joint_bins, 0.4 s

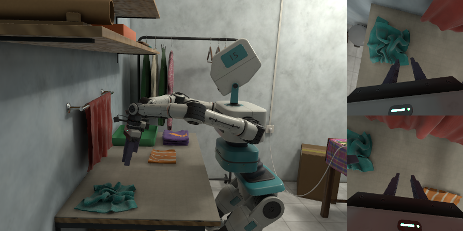R joints 104 7 -97 62 -86 85 57, 597 -30 858, 21 0 -98, -4 -100 0, 40. L joints 111 17 -115 60 -73 78 57, 634 164 859, 20 7 -98, 31 -95 -1, 40. Torso joints 203. Base. Camera 522 1417 1349, -9 -98 -20, -100 8 3

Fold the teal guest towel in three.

128 128 128 128 128 128 128 80 128 128 128 128 128 128 128 79 128 128 128 169
